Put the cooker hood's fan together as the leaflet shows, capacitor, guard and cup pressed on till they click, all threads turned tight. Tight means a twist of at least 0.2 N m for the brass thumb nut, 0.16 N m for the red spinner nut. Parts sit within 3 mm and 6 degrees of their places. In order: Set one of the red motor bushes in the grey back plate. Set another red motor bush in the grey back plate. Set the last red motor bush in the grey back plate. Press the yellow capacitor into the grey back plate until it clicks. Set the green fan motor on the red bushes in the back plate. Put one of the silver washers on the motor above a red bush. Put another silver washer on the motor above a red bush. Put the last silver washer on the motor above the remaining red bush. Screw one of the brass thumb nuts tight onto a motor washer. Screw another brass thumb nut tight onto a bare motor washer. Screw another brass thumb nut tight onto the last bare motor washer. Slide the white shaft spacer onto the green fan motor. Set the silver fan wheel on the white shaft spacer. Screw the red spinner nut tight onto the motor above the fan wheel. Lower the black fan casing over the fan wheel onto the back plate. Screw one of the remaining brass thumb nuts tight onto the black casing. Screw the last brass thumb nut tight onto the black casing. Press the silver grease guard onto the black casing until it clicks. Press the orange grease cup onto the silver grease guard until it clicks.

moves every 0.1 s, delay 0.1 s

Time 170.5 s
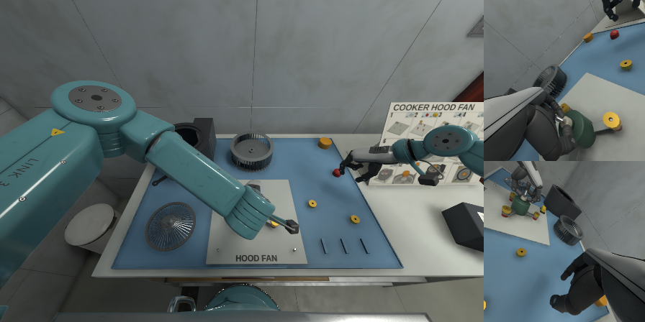C549 R588607330500600500423500563019t515523624i516571625m506543574e630552249 L507614307500600500490500401007t518468607i518439608m506455563e442538307 E500549

L500497500t500502500i499498500
L500495500t500503500i500498499
L500490500t500505500i500495500m500500501
L500484502t500502500i500497500m500501505
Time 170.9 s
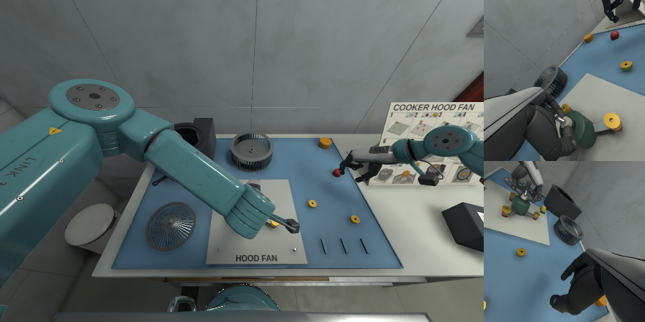C549 R588607330500600500423500563019t515523624i516571625m506543574e630552249 L507613306500600500490500401010t518471606i518436608m506456563e442536307 E500549

L500475511500501500500t499506501i499493500m500501507
L500469522500502500500t499505500i499494500m500501507
L500476540500503500500m500499506e484481498
L501488555499504500500m500499504e484491499
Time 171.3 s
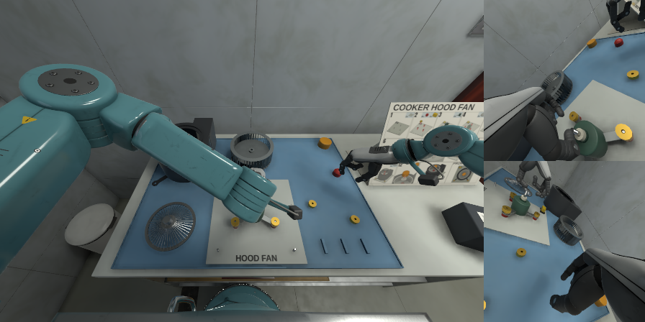C548 R588607330500600500423500563019t515523624i516571625m506543574e630552249 L508602313500600500488500401020t517478607i517429608m506457571e436529306 E500549

L501497562500505500500e488498499
L500501563500506500500
L500503563501506500500
L500507562501505499500
